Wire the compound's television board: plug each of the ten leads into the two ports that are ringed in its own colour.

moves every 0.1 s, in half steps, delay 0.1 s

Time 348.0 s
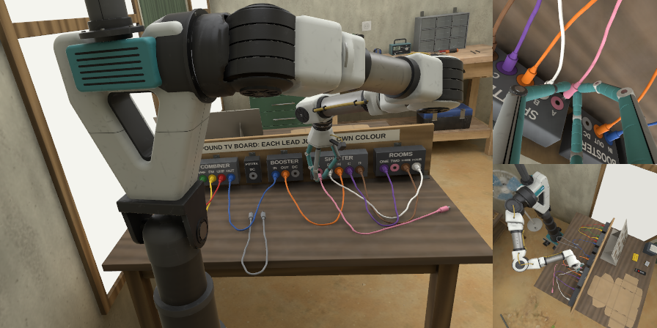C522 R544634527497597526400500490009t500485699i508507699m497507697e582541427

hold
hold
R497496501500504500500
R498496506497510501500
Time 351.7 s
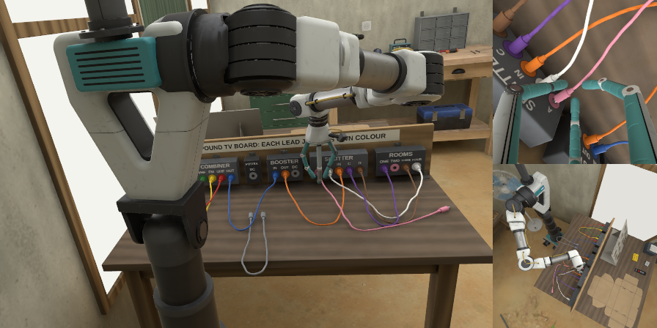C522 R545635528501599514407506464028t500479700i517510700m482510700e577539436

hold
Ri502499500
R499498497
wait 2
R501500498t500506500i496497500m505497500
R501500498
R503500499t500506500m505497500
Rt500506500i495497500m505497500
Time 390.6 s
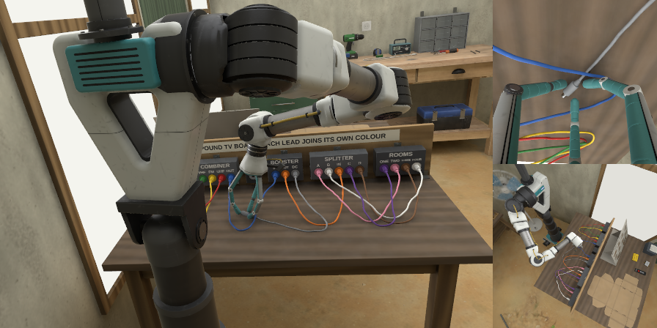C522 R481647502474597499454487412026t500481700i517510700m483510700e566548446

Rt500506500i495497500m504497500
R497506497t500505500i496497500m504497500
Rt500505500i496497500m504497500
Rt500504498i496496498m504497498
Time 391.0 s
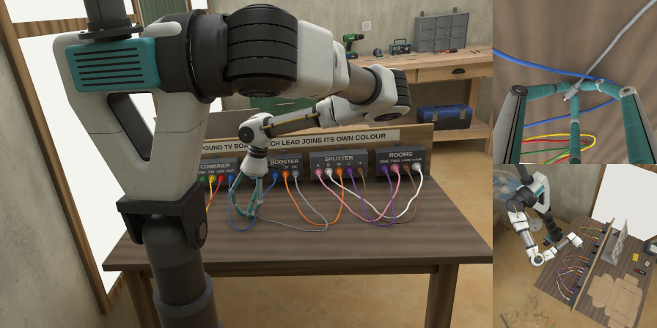C522 R481647502474597500454488412017t500485700i512509700m487508700e566548446

Rt500511496i488491494m513492494
Rt500517493i480486490m521487490
Rt500520493i479486490m521485490
Rt500519493m514485493
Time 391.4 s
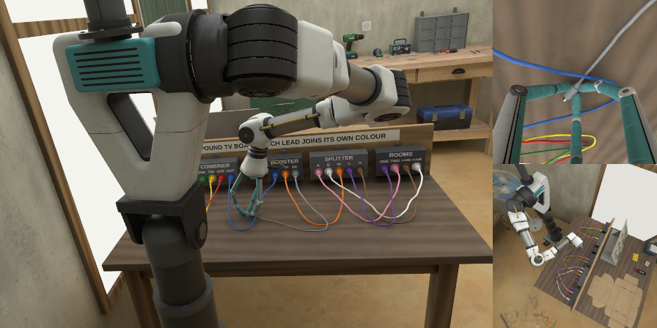C522 R481648502474597500454488412009t500487698i509507698m496508697e566548446

R496500494498500499500i481485491m510485494
R496484494498502499500i482485491m509484494e506486502
R498466495498508499500
R497446497501520498500t500516494i488487493m505485496
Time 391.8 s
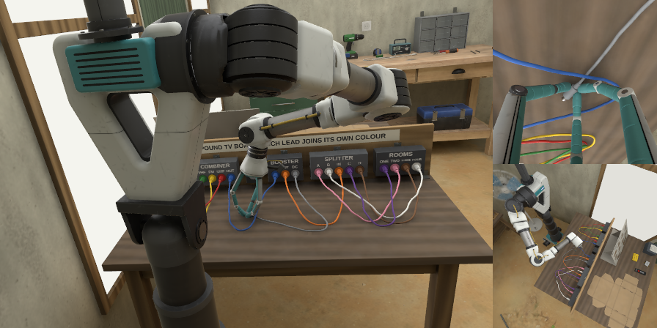C522 R481646502474597499453487413008t500487699i507507698m495507697e566547446

R499436497503534497500t500513496i492488496m502487498
R500438500504544495500i493488496m501488498
R501446509504550495500t500516495
R504460525504552495500t500518494i494489496
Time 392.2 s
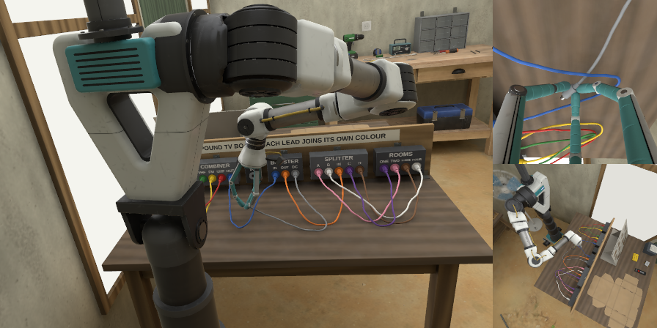C522 R481638502476597505439489421009t500485699i507506698m493505697e568545445

R504476540504554495500
R507488551506554496500
R506494560507554494500i495488496m501488498
R505498562507552494500
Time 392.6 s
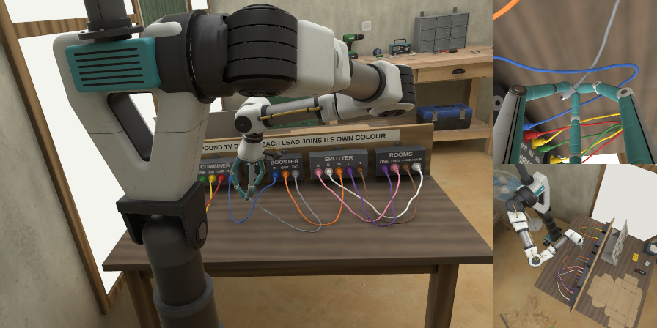C522 R483634510482597514417493444009t500485699i507506698m493505698e567546445

R505498562507552494500
R504498563506554496500i496487496
R505498562506554496500
R506500560506552496500
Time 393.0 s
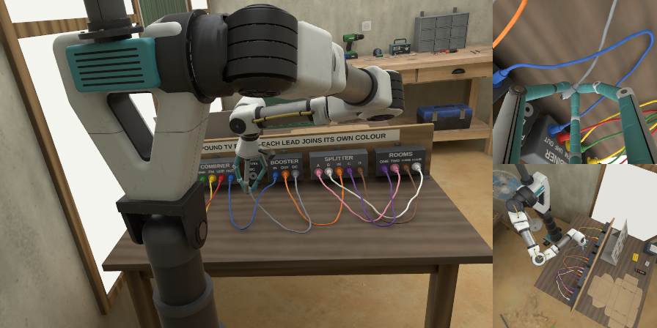C522 R485635521490597521405496470009t500485699i507506698m493505698e562549449

R504500557506548496500t500517494m501489498
R504498553504538495500e469506525
R504498546504530495500e472502524
R502496541e477496521
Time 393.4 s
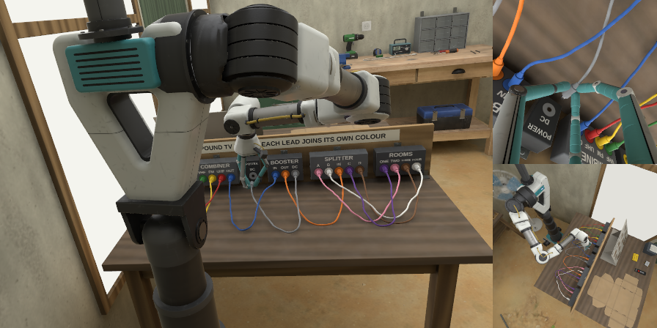C522 R486635529496597524400499490009t500485699i507506698m493505698e558551452

R502498535503510499500
R500498523
R500498513
hold
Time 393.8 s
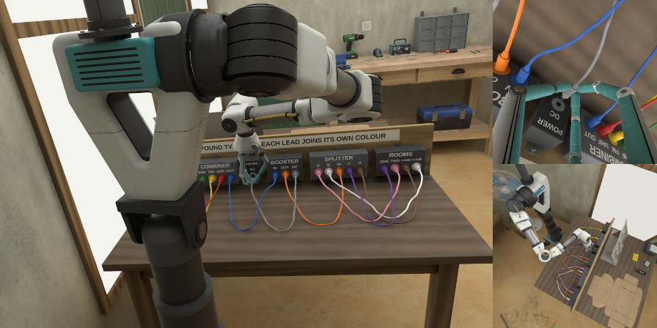C522 R487635534499597526400499496009t500485699i507506698m493505698e555551455

hold
hold
R497496501500498500500
R498496506501494498500
R498496510
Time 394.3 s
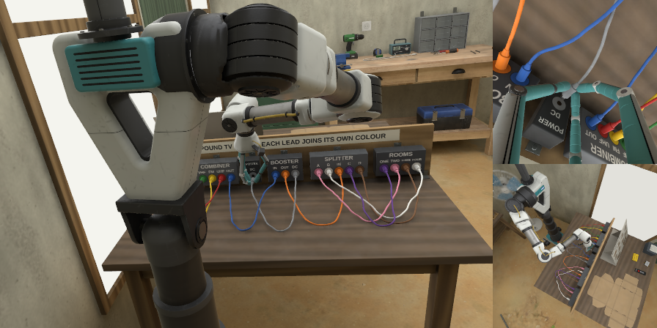C522 R487635535498597526400499496009t500485699i507506698m493505698e555551455

R497496514503494499500
R498496516
R497496518
R499496515507498498500
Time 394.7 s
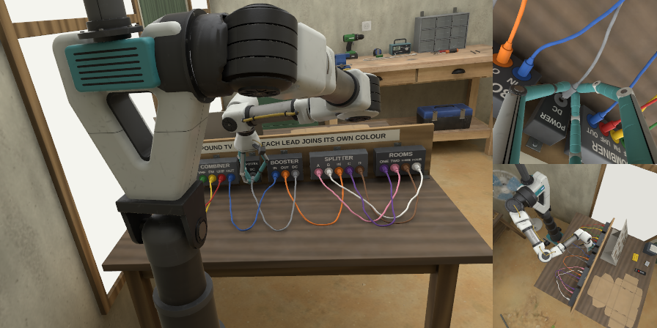C522 R487634537498596527400500493009t500485699i507506698m493505698e554550456

R498498510513498499500
R499498504520500497500
R499498502525500496500t501518493i494487495m500488497
R499498502524500498500t501520492i492485494m502486496
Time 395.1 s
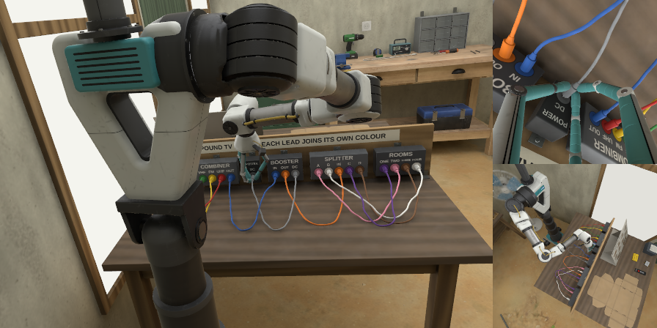C522 R487634539499595533400501493009t500485699i508506698m493505698e554551455

R499496502520500499500t501522491i490483493m505485495
Ri489482493m506484495
Rm505483495
hold
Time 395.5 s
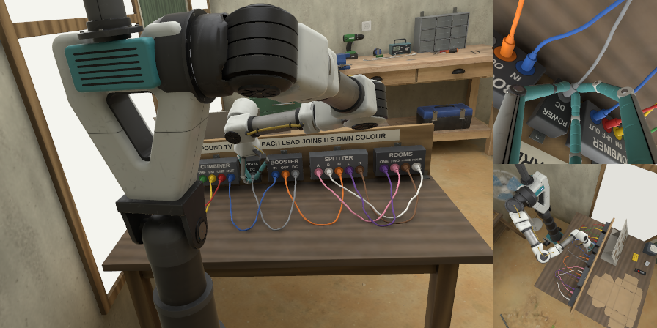C522 R487634539499591541400503493009t500485699i508505698m494505698e556554452

hold
Ri490483493m503483495
hold
R498494506t501530488i486480491m507481493
R500494513501504498500t501533485i481478488m512479490
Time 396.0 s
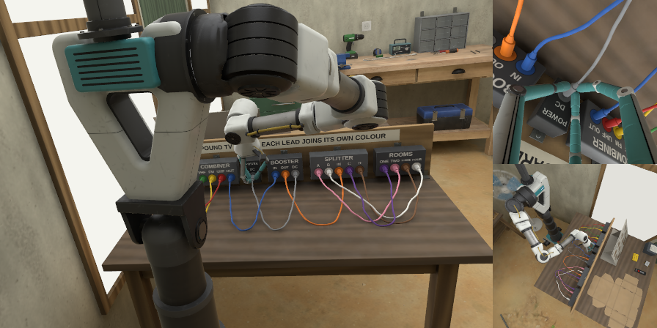C522 R487634539499591542400503493009t500485699i508505698m494505698e556554451

R499494521501508498500t501531487i481477488m512478490
R498492527501510498500m512477490
R498492529502510501500t501529488i480476487
R499492525
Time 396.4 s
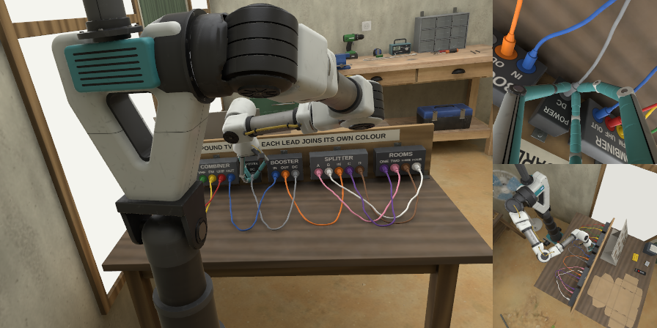C522 R487634541501591541400503497008t500486698i509505698m495505697e554554453

R499494519t501529488m509477491
R500496506503502499500t500527490i470483484m525484485
R500498496
R498500493
